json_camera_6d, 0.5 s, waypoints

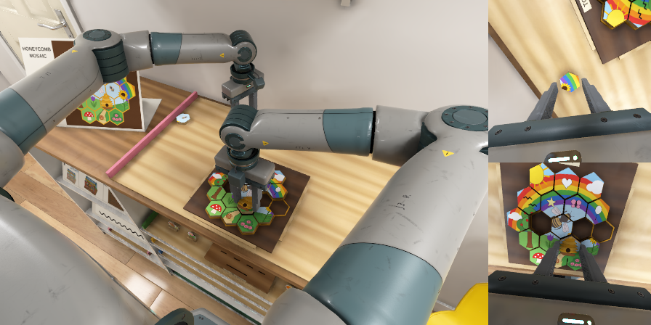R 7 102 732, 5 65 76, 87 35 -35, 45. L 4 -137 940, 4 65 76, -76 51 -40, 56. Base. Camera 674, -4 -65 -76
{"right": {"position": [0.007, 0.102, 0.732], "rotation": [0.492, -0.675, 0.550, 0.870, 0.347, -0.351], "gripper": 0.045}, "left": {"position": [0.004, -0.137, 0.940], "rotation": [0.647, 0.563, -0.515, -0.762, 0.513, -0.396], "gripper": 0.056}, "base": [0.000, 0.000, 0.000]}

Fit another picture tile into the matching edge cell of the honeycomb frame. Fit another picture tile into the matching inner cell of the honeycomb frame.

{"right": {"position": [0.009, 0.109, 0.740], "rotation": [0.492, -0.675, 0.550, 0.870, 0.347, -0.351], "gripper": 0.035}, "left": {"position": [0.003, -0.128, 0.953], "rotation": [0.647, 0.562, -0.515, -0.762, 0.513, -0.396], "gripper": 0.056}, "base": [0.000, 0.000, 0.000]}
